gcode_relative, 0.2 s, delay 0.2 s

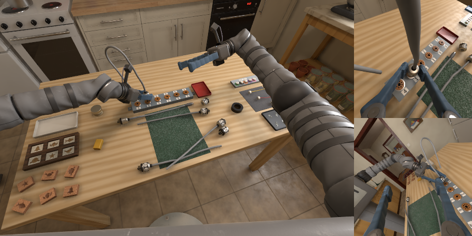R 630 -61 251, -34 92 -18, 83 20 -52, 124. L 664 122 70, 57 -42 -71, -59 -81 1, 30. Camera 95 -3 619, 61 -3 -79, -4 -100 0

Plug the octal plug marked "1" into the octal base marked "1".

T2 G91 G1 X0.0 Y0.0 Z0.0 A0.0 B0.0 C0.0 S0.1
